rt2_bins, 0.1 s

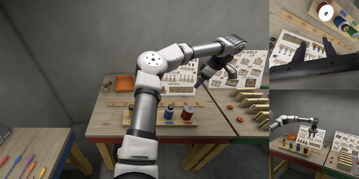R 746 -344 242, 14 18 -97, -69 72 3, 47. Base. Head 0 41. Camera 254 0 633, 75 0 -66, 0 -100 0

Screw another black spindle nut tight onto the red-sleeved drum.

0 131 112 128 128 126 138 146 128 128 128 128 128
